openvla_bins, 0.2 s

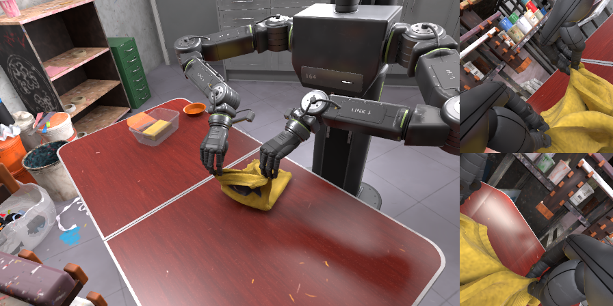R -27 47 790, 2 93 37, -30 36 -88, 0, tips 10 39 102, 18 48 106, 1 48 106, -11 40 103, -23 42 92. L 94 48 752, -18 87 45, 84 -10 53, 0, tips 13 -31 105, 18 -44 106, 3 -42 107, -11 -39 102, -23 -40 92. Base. Camera 619, -10 -79 -60

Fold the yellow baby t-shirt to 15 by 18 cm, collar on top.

132 128 135 125 128 130 0 128 128 128 128 128 128 128 128 128 128 128 128 128 128 128 131 131 134 126 124 129 0 128 128 128 128 128 128 128 128 128 128 128 128 128 128 128 128 128 128
